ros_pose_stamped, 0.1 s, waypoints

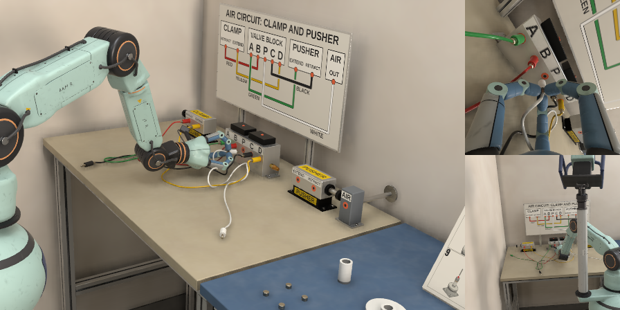R 703 236 51, 99 -2 -13, 5 -87 50, 7, tips 0 -12 132, 11 6 133, -10 5 133. Base. Camera -275 -1205 671, 53 78 -34, 83 -55 4
pose: {position: {x: 0.7028, y: 0.2357, z: 0.0507}, orientation: {x: 0.729, y: 0.188, z: 0.634, w: 0.177}}
gripper: {position: 0.0074}
thumb: {thumb_x: 0.0000, thumb_y: -0.0119, thumb_z: 0.1324}
index: {index_x: 0.0106, index_y: 0.0061, index_z: 0.1334}
middle: {middle_x: -0.0097, middle_y: 0.0052, middle_z: 0.1329}
base: {forward: 0.0000, left: 0.0000, turn_left: 0.000}

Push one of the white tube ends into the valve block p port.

pose: {position: {x: 0.7064, y: 0.2359, z: 0.0521}, orientation: {x: 0.721, y: 0.178, z: 0.644, w: 0.184}}
gripper: {position: 0.0000}
thumb: {thumb_x: 0.0000, thumb_y: -0.0062, thumb_z: 0.1287}
index: {index_x: 0.0032, index_y: 0.0020, index_z: 0.1278}
middle: {middle_x: -0.0022, middle_y: 0.0016, middle_z: 0.1277}
base: {forward: -0.0003, left: -0.0002, turn_left: 0.000}
